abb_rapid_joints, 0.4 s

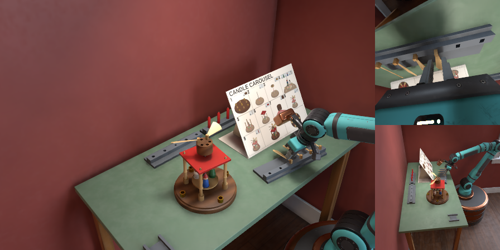R joints -6 -37 141 -9 53 22, 367 4 69, 40 -9 -91, 20 98 -1, 21. Camera -178 1022 961, 63 -55 -56, -68 -74 -4
MoveAbsJ [-6.2,-37.4,141.3,-9.5,53.3,21.8], vmax, fine, tool0;
g_MoveTo 20.8;

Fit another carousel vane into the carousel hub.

MoveAbsJ [-6.2,-37.1,142.6,-9.3,51.7,22.5], vmax, fine, tool0;
